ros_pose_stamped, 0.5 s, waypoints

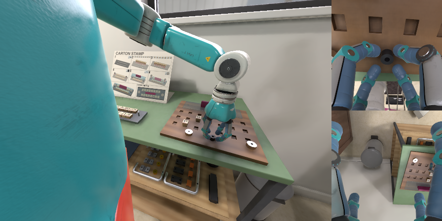R 450 -108 410, -1 0 -100, 0 100 0, 126, tips 0 -73 123, 72 0 123, 0 72 123, -72 0 123. L 403 243 35, 0 0 -100, 100 -6 0, 28, tips 0 20 123, 20 0 123, 0 -21 123, -20 0 123. Base. Head 60 30. Camera 122 78 290, 43 75 -50, 87 -50 0
right_pose: {position: {x: 0.4503, y: -0.1077, z: 0.4097}, orientation: {x: 0.000, y: -1.000, z: -0.001, w: 0.003}}
right_gripper: {position: 0.1261}
right_thumb: {thumb_x: 0.0000, thumb_y: -0.0726, thumb_z: 0.1232}
right_index: {index_x: 0.0724, index_y: 0.0000, index_z: 0.1233}
right_middle: {middle_x: 0.0000, middle_y: 0.0724, middle_z: 0.1233}
right_ring: {ring_x: -0.0724, ring_y: 0.0000, ring_z: 0.1233}
left_pose: {position: {x: 0.4028, y: 0.2431, z: 0.0350}, orientation: {x: 0.729, y: 0.684, z: 0.001, w: 0.001}}
left_gripper: {position: 0.0279}
left_thumb: {thumb_x: 0.0000, thumb_y: 0.0205, thumb_z: 0.1234}
left_index: {index_x: 0.0201, index_y: 0.0000, index_z: 0.1231}
left_middle: {middle_x: 0.0000, middle_y: -0.0208, middle_z: 0.1229}
left_ring: {ring_x: -0.0201, ring_y: 0.0000, ring_z: 0.1231}
base: {forward: 0.0000, left: 0.0000, turn_left: 0.000}
head: {pan: 1.046, tilt: 0.524}

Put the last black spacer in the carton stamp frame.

left_pose: {position: {x: 0.4023, y: 0.2427, z: 0.0276}, orientation: {x: 0.729, y: 0.684, z: 0.002, w: 0.002}}
left_gripper: {position: 0.0187}
left_thumb: {thumb_x: 0.0000, thumb_y: 0.0145, thumb_z: 0.1234}
left_index: {index_x: 0.0151, index_y: 0.0000, index_z: 0.1231}
left_middle: {middle_x: 0.0000, middle_y: -0.0168, middle_z: 0.1229}
left_ring: {ring_x: -0.0151, ring_y: 0.0000, ring_z: 0.1231}
base: {forward: 0.0000, left: 0.0001, turn_left: 0.000}
